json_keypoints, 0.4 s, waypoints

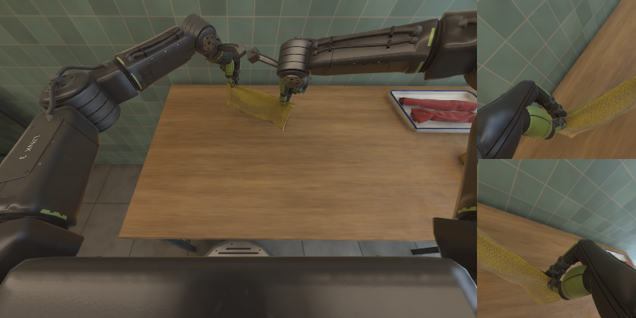R 573 -154 166, 9 -1 -100, 88 -47 8, 0, tips 12 34 125, 25 48 125, 6 51 126, -10 43 56, -22 42 51. L 668 16 166, 4 -8 -100, -88 47 -7, 0, tips 16 -36 125, 24 -50 126, 7 -52 125, -10 -43 56, -22 -42 51. Base. Head 0 57. Camera 94 -1 546, 54 0 -84, 0 -100 0
{"right": {"points": [561.6, -152.8, 286.0, 563.6, -148.9, 165.6, 581.5, -158.5, 167.3], "thumb": [12.4, 34.1, 125.0], "index": [25.0, 47.9, 125.0], "middle": [6.1, 51.1, 125.6], "ring": [-10.1, 42.8, 56.1], "little": [-21.9, 42.0, 51.2]}, "left": {"points": [662.8, 25.3, 285.2, 658.9, 20.9, 164.9, 676.9, 11.3, 166.4], "thumb": [16.4, -35.9, 125.2], "index": [23.7, -50.4, 125.6], "middle": [6.8, -52.3, 125.5], "ring": [-10.0, -43.0, 55.8], "little": [-21.8, -41.7, 51.0]}, "base": [0.0, 0.0, 0.000], "head": [-0.002, 0.999]}

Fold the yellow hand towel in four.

{"right": {"points": [546.2, -181.9, 285.2, 550.5, -180.1, 164.8, 567.1, -191.1, 166.9], "thumb": [16.4, 55.6, 117.3], "index": [21.2, 39.3, 121.4], "middle": [5.3, 41.4, 120.3], "ring": [-10.6, 42.4, 55.6], "little": [-21.5, 41.9, 51.2]}, "left": {"points": [663.8, -13.5, 284.4, 662.2, -18.8, 164.1, 678.8, -29.7, 166.0], "thumb": [17.4, -56.9, 117.4], "index": [21.0, -40.9, 121.6], "middle": [5.6, -43.4, 120.7], "ring": [-9.9, -42.6, 55.8], "little": [-21.4, -41.7, 51.0]}, "base": [0.1, 0.1, 0.000]}
